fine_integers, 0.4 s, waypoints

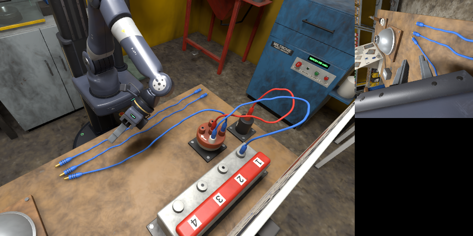R 489 -166 127, -9 -79 -61, -59 53 -60, 26. Base. Camera 886 -295 661, -47 48 -74, 66 75 7
48910,-16582,12693,7424,-24317,11499,2638,0,0,0

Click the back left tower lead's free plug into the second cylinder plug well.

47484,-25154,9446,11023,-20775,8877,2638,-7,4,0
